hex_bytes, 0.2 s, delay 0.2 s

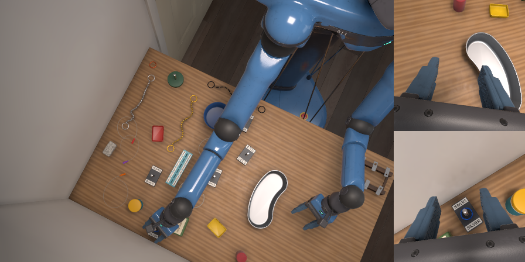R -183 1383 -173, -52 73 -45, -65 1 76, 60. L 368 1345 -118, -53 76 -37, -57 0 82, 60. Base. Camera 1526, -1 99 15, 100 1 0

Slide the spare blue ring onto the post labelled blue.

7987FD8698008008005C97A280286E8008008005C9800800800
